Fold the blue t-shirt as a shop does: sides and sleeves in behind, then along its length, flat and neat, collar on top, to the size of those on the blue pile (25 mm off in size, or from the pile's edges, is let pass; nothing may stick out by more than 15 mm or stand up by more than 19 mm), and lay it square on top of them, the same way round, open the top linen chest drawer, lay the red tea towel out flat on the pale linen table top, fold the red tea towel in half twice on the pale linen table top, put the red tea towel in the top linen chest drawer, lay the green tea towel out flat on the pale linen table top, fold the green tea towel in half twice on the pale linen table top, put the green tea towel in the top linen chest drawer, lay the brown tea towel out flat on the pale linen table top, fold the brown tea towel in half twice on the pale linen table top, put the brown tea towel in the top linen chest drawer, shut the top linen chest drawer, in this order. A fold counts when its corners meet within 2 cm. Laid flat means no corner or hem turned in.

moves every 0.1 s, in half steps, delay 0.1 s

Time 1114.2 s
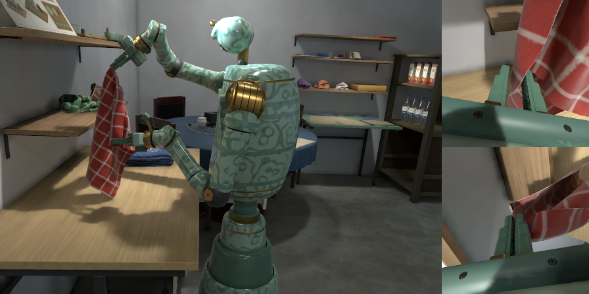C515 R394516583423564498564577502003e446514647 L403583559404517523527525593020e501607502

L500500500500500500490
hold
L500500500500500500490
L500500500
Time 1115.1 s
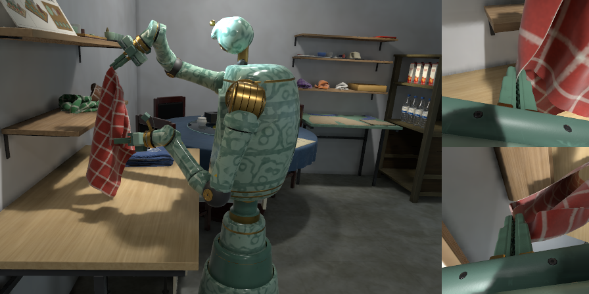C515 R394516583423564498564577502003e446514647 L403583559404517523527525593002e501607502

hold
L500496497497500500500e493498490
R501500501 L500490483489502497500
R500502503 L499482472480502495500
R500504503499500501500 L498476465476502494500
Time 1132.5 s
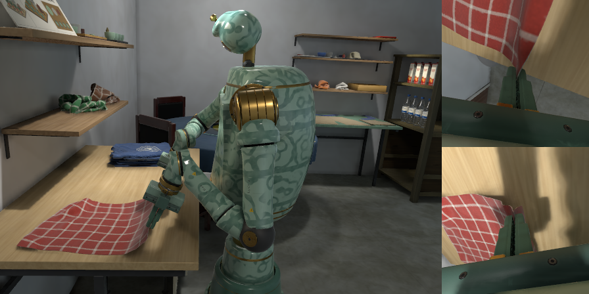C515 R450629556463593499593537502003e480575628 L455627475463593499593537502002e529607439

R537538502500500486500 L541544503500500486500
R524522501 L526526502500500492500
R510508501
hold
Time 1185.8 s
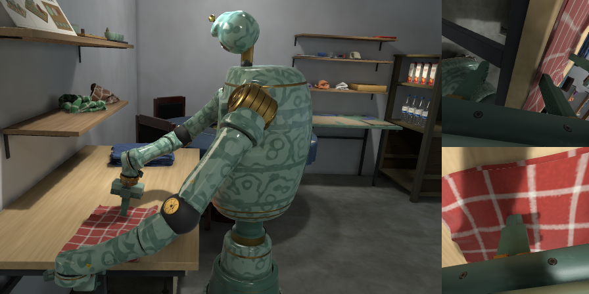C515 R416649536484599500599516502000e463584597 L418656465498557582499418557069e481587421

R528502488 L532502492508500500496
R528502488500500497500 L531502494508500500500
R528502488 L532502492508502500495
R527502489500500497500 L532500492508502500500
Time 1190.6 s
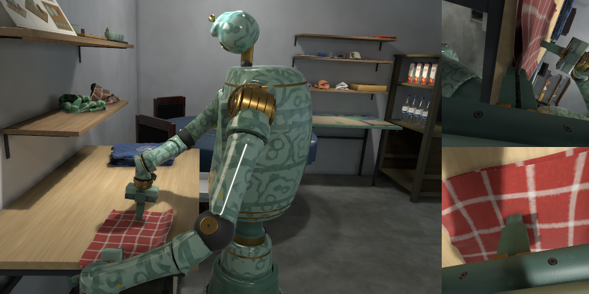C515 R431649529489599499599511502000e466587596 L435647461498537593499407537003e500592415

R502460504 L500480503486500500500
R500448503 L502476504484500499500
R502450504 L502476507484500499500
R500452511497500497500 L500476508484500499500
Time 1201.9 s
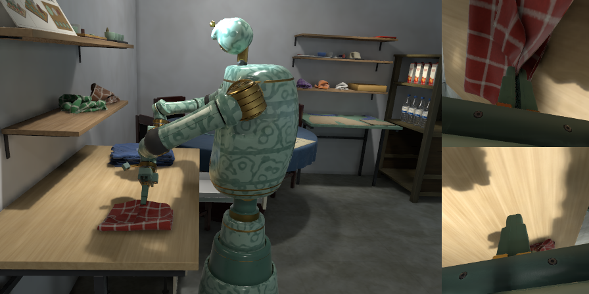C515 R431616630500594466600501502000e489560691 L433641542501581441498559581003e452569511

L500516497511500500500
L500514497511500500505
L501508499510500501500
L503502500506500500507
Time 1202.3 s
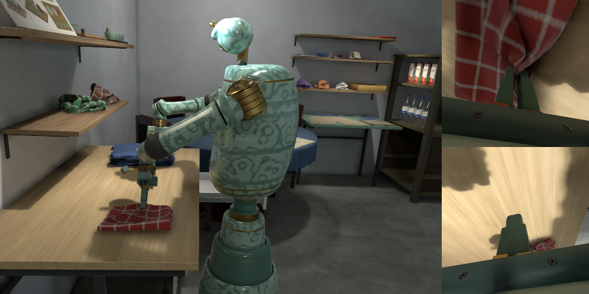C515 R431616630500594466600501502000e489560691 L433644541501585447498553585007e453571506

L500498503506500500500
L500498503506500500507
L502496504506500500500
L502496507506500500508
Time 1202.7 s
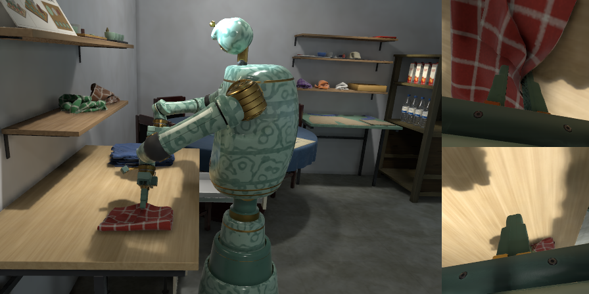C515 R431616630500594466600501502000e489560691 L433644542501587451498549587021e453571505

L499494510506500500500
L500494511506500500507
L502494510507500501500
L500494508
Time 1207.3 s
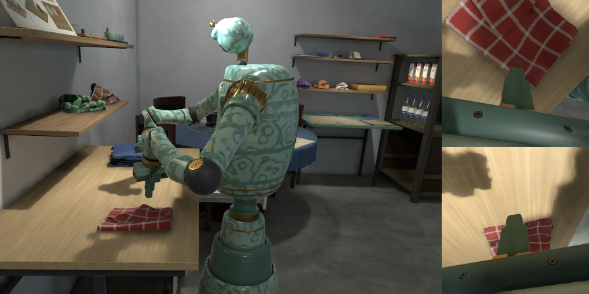C515 R429619587506594467599500516000e465574664 L445620514483595525584501554000e496572441

R495510421499488499500e471520431 L517536502516482509500
R494510422499484501500e474518429 L516536504512484508500e549516497
R495512427499482501500e477514431 L514540508510484510500e543522505
R494512431497480500500 L513542512510484510500e540524507
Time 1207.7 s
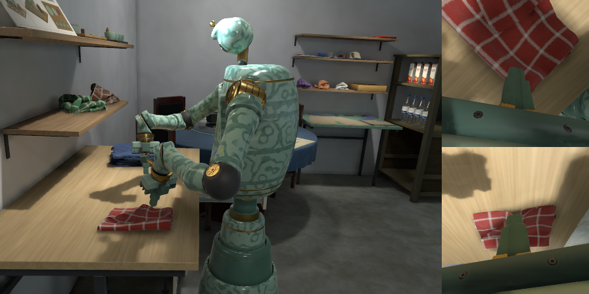C515 R428621570509594467596500527000e459578648 L448628515473591532577500564000e507575440

R493514432497480500500 L513544515509484508500
R491514434497482500500 L509542514509486508500
R493516435497482500500 L504528510506490506500
R491518439499482501500
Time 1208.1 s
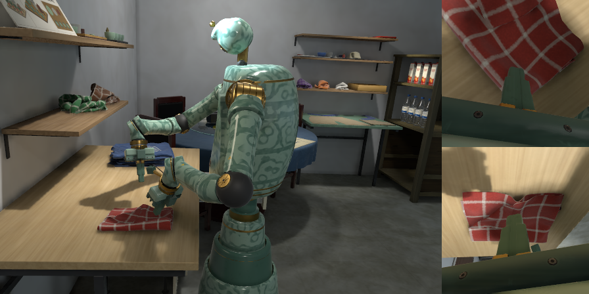C515 R426625556515593467592499540000e456578633 L450637518464587535570500572000e513580442

R490518444499482501500
R490518446497484500500
R495510468499490501500
R498502490
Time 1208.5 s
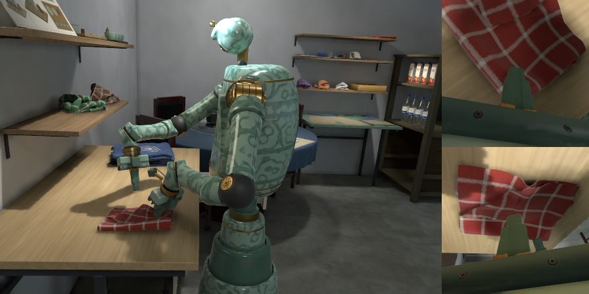C515 R425629544520593468586499552000e455578621 L450637518464587535569500573000e513580442

R499500501499500501500
R500500503
hold
R501502496 L501500501
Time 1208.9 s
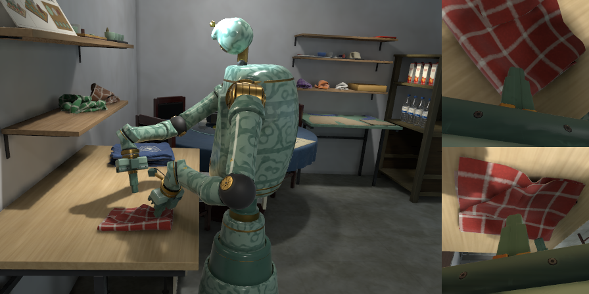C515 R425629544519593468585500552000e455578621 L450637518464587535569500572000e513580442

R504516473501494501500 L497506509
R507530446501490501500 L495512514
R507536438503488503500 L492514514
R507534443503488503500 L493514513
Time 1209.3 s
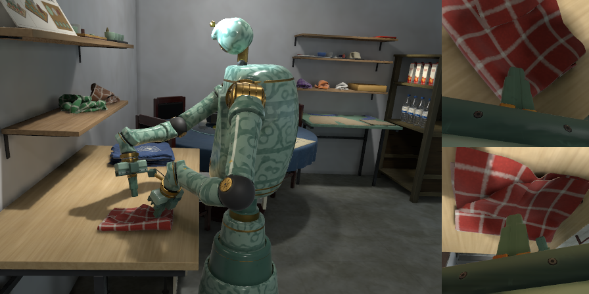C515 R426633537521593470583500556000e456577610 L449639520464587535569500572000e512583445

R506532459503488503500 L496514510
R505530472503488503500 L497514506
R504528484 L499514504
R501526493500498503500 L500514503
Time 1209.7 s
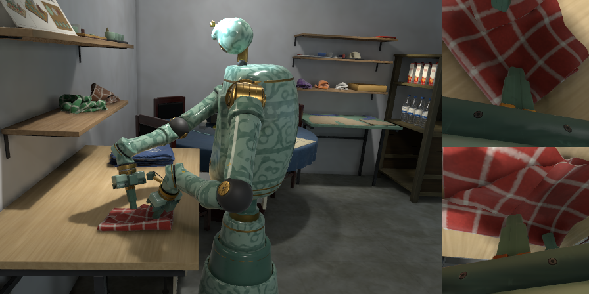C515 R427640529522594474577499563000e458576599 L448642522464587535569500572000e512585447

R500524497 L501514501
R500520497 L501514499
R501518499 L501514499
R501516499 L500514500
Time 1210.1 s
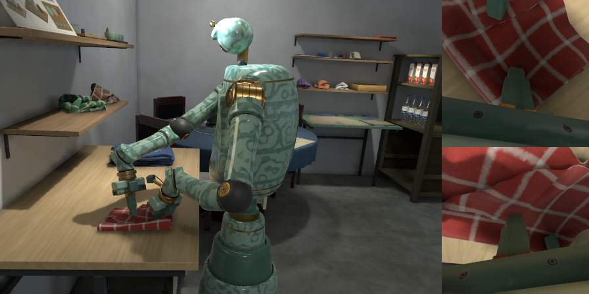C515 R427645528522594474577500563000e460576597 L448646522464587535569500572000e513586448

R500510500
hold
hold
hold
hold
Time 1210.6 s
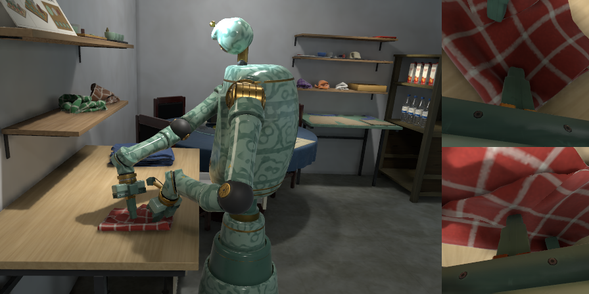C515 R427647528522594474577500563000e460576596 L448647522464586535569500572000e513586448

R500500500 L501504501
R499502501
R494500506501500501500
R490500513503500503500
R488500516503500503500
R486500517503500503500
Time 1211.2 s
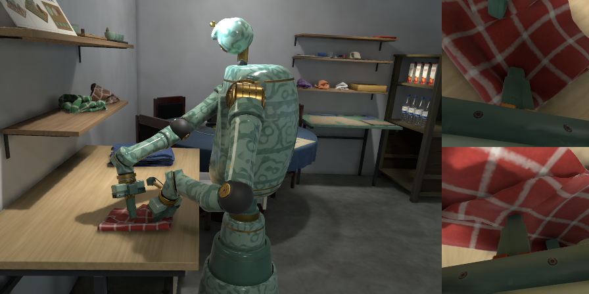C515 R426647530520595475577500563000e459576597 L448647522463586535569500572000e513586448

R486498517503500503500
R488500516504500504500
R488500516506500503500
R486500517504500501500
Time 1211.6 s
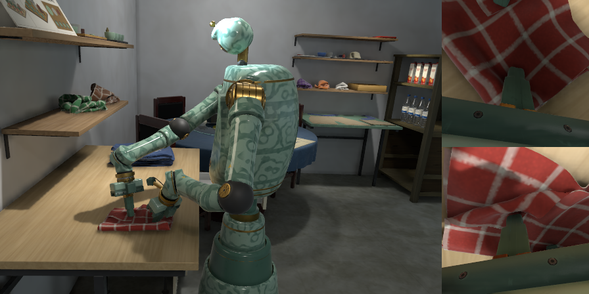C515 R423647533518596477577500563000e458575598 L448647522463586535569500572000e513586448

R485500516503500503500
R488500516503500503500
hold
R497500503501500501500
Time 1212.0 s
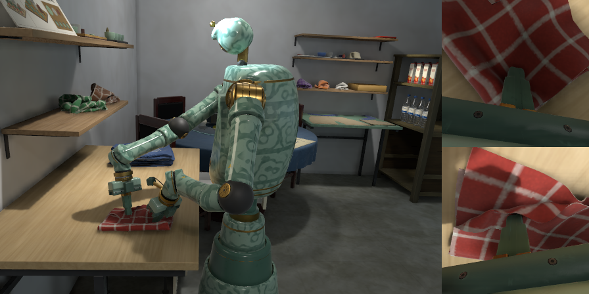C515 R420647536517596480577500563000e458575599 L448647522463586535569500572000e513586448

hold
hold
hold
R496500504504500504500
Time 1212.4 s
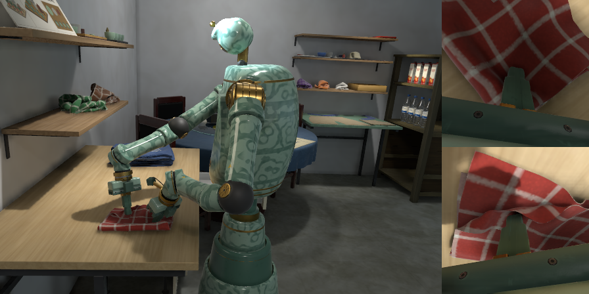C515 R420647536516597480577500563000e458575599 L448647522463586535569500572000e513586448

R493500510510500510500
R490500513514500511500
R489500514514500511500
R489500512514500511500
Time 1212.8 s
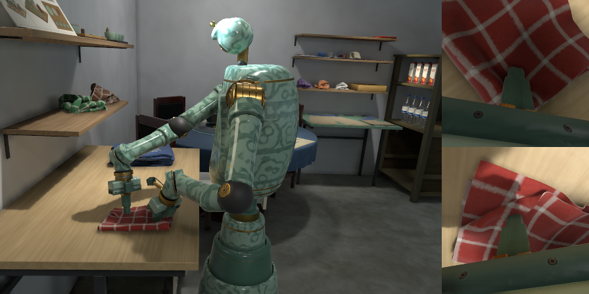C515 R418647539509599489577500564000e457574599 L448647522463586535569500572000e513586448

R489500512513500512500
R490498513513500512500
R489500514514500511500
R489500514513500510500
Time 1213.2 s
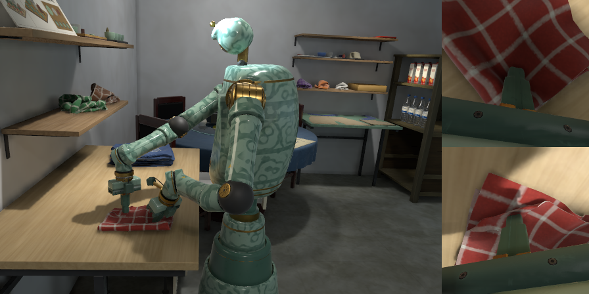C515 R415647541501600499577500564000e457574598 L448647522463586535569500572000e513586448

R489500514510500507500
R488500516510500507500
R486500517509500508500
R488500516509500508500
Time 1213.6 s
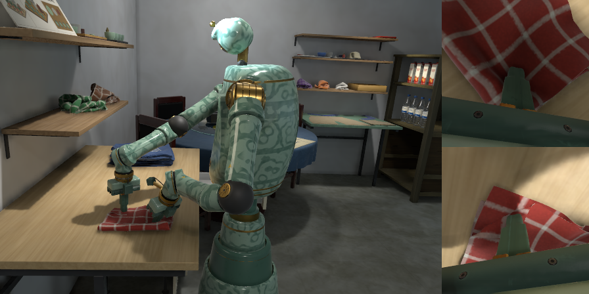C515 R413647545495600506577500564000e457573597 L448647522463586535569500572000e513586448

R486500517509500508500
R485498516510500507500
R488500516510500507500
R486500517507500507500
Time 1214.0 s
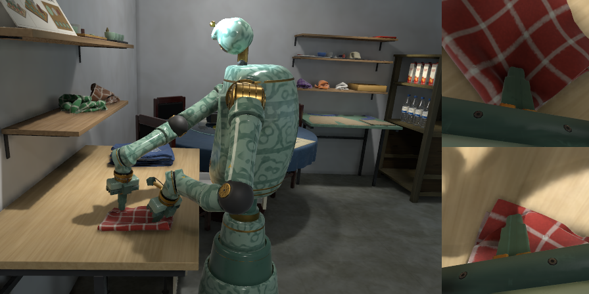C515 R410647548490599513577500564000e457572597 L448647522463586535569500572000e513586448

R485500519506500506500
R482500519504500504500
R482500519504500504500
R482498519504500504500
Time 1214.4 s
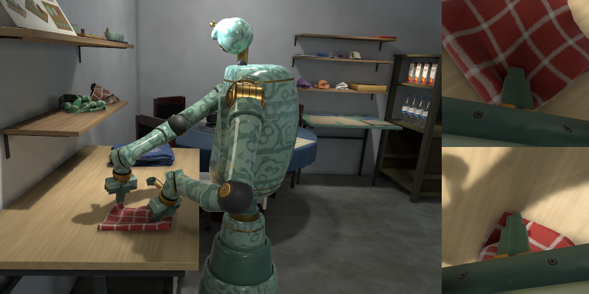C515 R406647552486598516577500564000e456572597 L448647522463586535569500572000e513586448

R485496519504502504500
R492482512499508501500
R500468506492514500500
R504460504486518500500
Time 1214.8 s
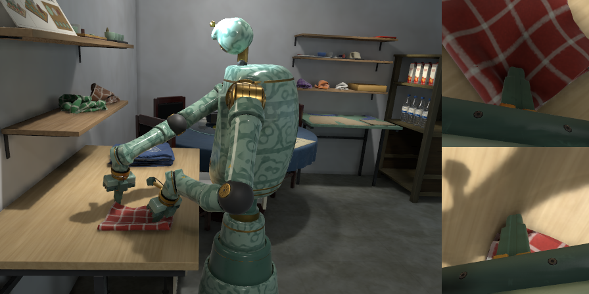C515 R404644554485598516580502559000e454572602 L448647522463586535569500572000e513586448

R507458504486520500500
R520462499489522497500e490496534
R534466493490526493500e492498526
R541468492490528490500
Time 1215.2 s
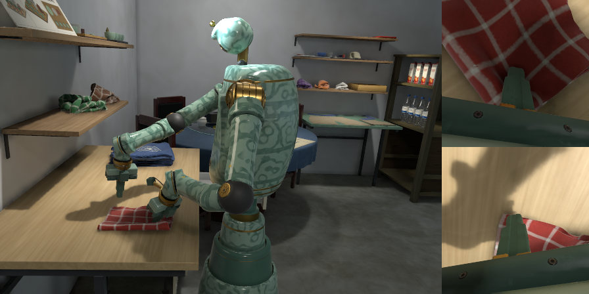C515 R408636554488599509589506545000e452572610 L448647522463586535569500572000e513586448

R542470493491530489500 L500504500
R541468492491530489500
R541468492491530492500
R542468490491530492500
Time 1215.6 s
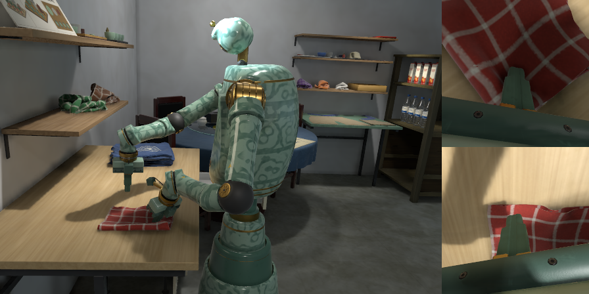C515 R417629552496600504597503524000e452573615 L448647522464586535569500572000e513586448

R539470493493528490500
R524480495496516493500
R508494497497506497500
R501500499
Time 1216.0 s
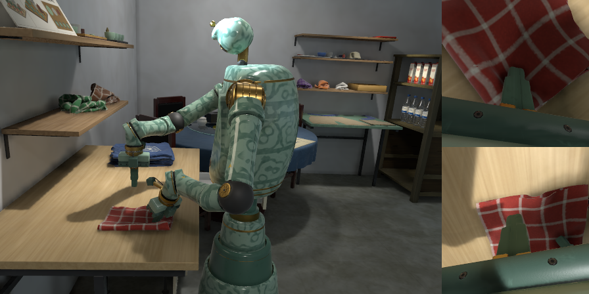C515 R422625551499600500599501511000e452573617 L448647522464586535569500572000e513586448

hold
R501500501499502499510 L500500500
R506500508493514496507 L501480499
R510500515487526493500 L500458497
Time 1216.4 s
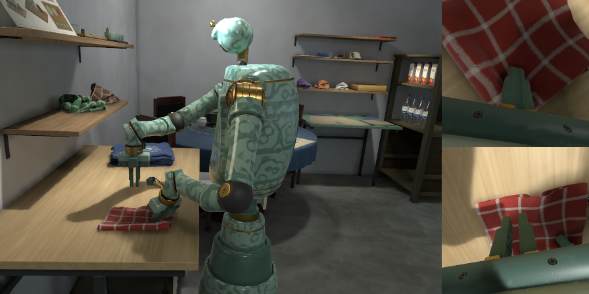C515 R422625552501600498600499507006e452574619 L448645522464586535569500572000e513585448

R513500518484532491503 L501446496
R516502518481532491509 L501448493499502499510
R515504517481532491500 L501456490494510497506
R512504517481534491504 L500462486491516495500
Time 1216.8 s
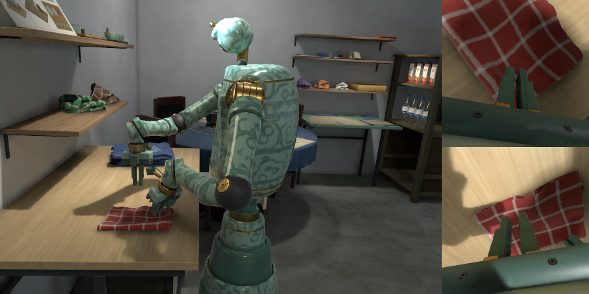C515 R425625556505599484598493484013e455578629 L448635520465587534571501570002e510581444

R510504515481532491500 L500466483490520493506
R510504512481532491504 L497466480489522495507
R510506512483532489500 L494468475487520493500
R509506511484532491505 L492468470488520492500
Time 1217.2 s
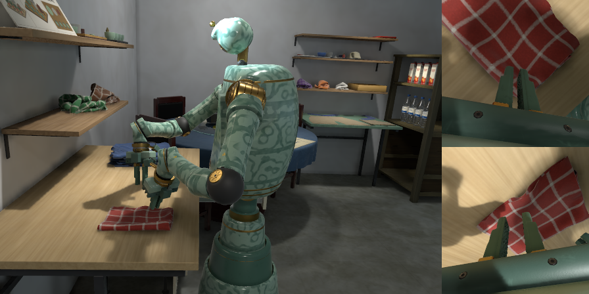C515 R427627558506595470591482462021e459582637 L447628516474591531581503559008e504575440

R507506510483532492500 L489470465490520493500
R507506507481534491504 L488470461489520495505
R506506506481534491500 L486472457489520495500
R507506504483532492500 L483474454487520493500
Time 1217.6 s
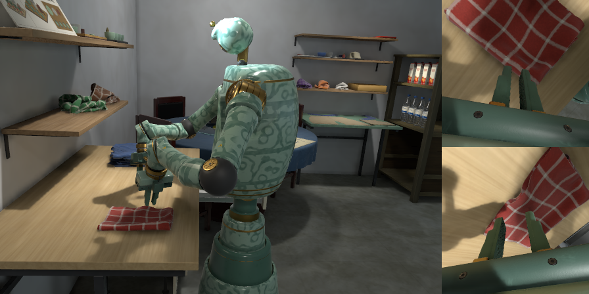C515 R429628560503590457577471444030e466586644 L445622507483595527589503546013e500567437

R507508501484528488500 L480478451487520493500
R507508501484524482504 L480482448489520495504
R507510501481522479500e528518508 L477484443489520495500
R507510501481522479500e530520506 L476486438490520493503
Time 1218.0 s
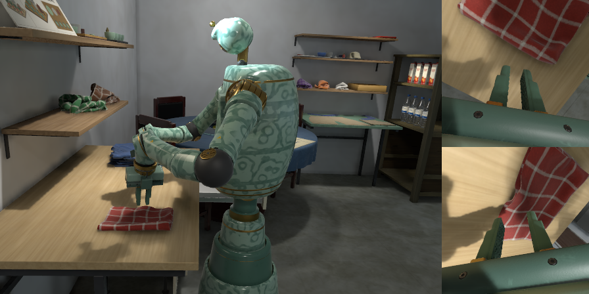C515 R430630560504584446561455435034e472590647 L441618496491597520595502532017e497562435

R507512501483522481500 L476490436488520492500
R504514501484522479504 L476494438489518495500
R504514501484522479500 L485496461491512497500
R506514500483524481500
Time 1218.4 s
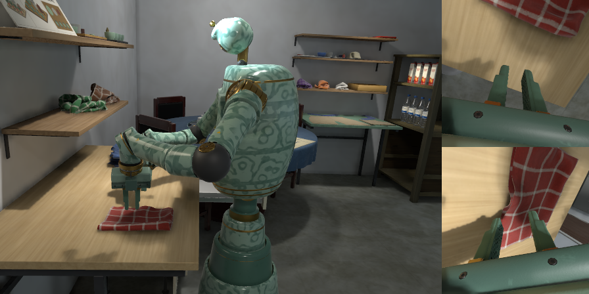C515 R431633560507576435542439433038e477593649 L436616484497599514598500520020e496559434

R506516500483524481500
R504518498483522481504
R503520497483522481500
R501520499484522479500
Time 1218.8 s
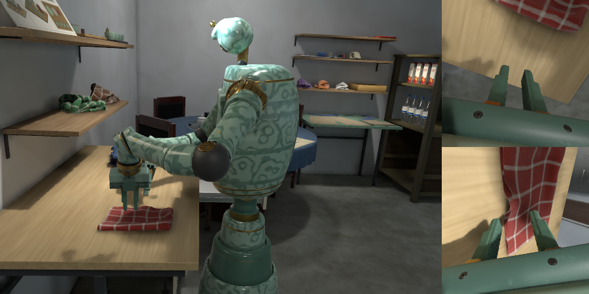C515 R432637560505566425521426436042e483597649 L436616484497599514598500519020e496559434

R501518499482522478500
R500518500483522481500
R500512500490514490500
R500504500497506497503
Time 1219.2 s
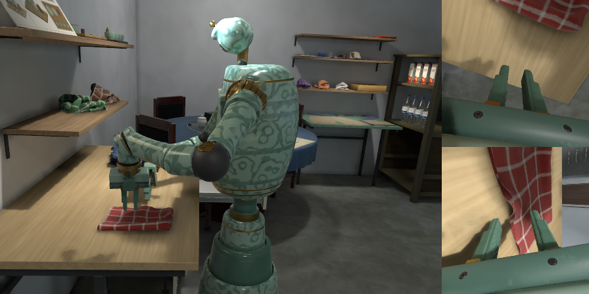C515 R432640560502557418502418443042e488599648 L436616484497599514598500519020e496559434

hold
hold
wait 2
R505504491
R508506480
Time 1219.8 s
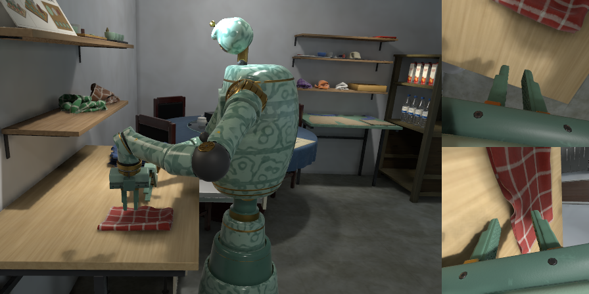C515 R433641559502558418501418442045e489600648 L436616484497599514598500520020e496559434

R509508476
R508508477500500500497
R505506477
R502502477
